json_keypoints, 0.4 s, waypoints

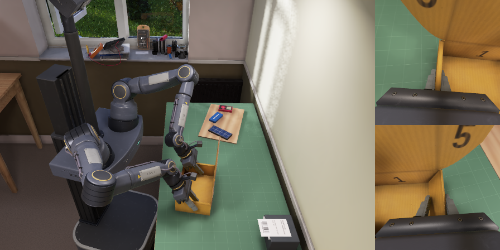R 541 -196 47, 58 0 -81, 11 -99 8, 35. L 518 16 27, 59 8 -81, 13 -99 0, 9. Base. Camera 688 -942 1078, -19 76 -62, 96 27 2
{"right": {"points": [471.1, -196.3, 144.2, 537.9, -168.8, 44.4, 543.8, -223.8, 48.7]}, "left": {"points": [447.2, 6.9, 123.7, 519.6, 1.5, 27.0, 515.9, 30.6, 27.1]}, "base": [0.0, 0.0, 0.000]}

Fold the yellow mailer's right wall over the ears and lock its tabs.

{"right": {"points": [471.0, -199.6, 129.4, 539.3, -187.2, 30.0, 543.3, -221.3, 34.6]}, "left": {"points": [442.8, 8.0, 110.4, 517.8, 4.1, 15.9, 514.5, 30.5, 15.9]}, "base": [0.0, -0.1, 0.000]}
